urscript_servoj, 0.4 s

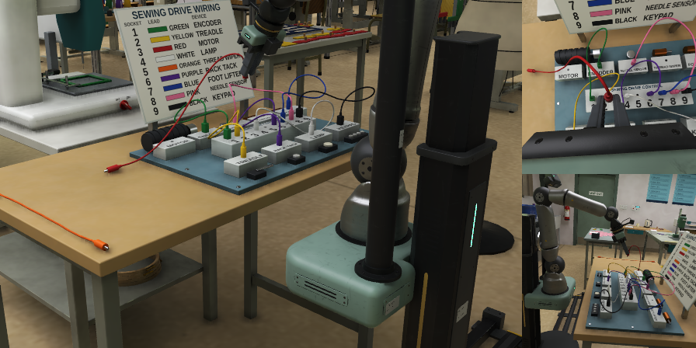R joints -14 -14 -18 117 -3 47 -3, 454 -40 224, 48 0 -88, 0 -100 -1, 13. Torso joints 343. Base. Camera -645 1133 539, 63 -70 -34, -74 -67 1
servoj([-0.2434, -0.2403, -0.3074, 2.0480, -0.0454, 0.8233, -0.0465])
rq_move(226)
set_torso([0.343])
set_base([0.000, 0.000, 0.0000])

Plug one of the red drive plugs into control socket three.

servoj([-0.2562, -0.1896, -0.3899, 2.2942, 0.0307, 0.4308, -0.1643])
rq_move(255)
set_base([0.000, 0.000, -0.0002])
